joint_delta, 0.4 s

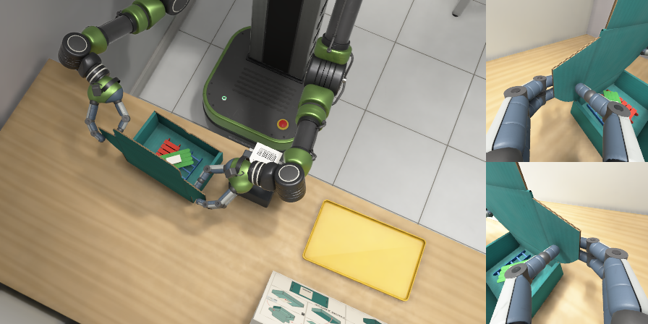R joints 17 18 93 74 -95 35, 689 -196 145, 80 46 -38, 50 -87 0, 22, tips 0 -20 145, 12 18 147, -12 19 147. L joints 7 27 79 75 -98 29, 724 94 146, 67 -64 -38, -69 -72 0, 24, tips 0 21 145, 12 -20 146, -12 -21 146. Torso joints 588. Base. Camera 1026 327 1489, -30 -12 -95, -43 90 2

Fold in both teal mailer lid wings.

R481446573468580543493t500501500i500491500m500498499 L487440591480577553493t500499500i500506500m500501500 B500500500
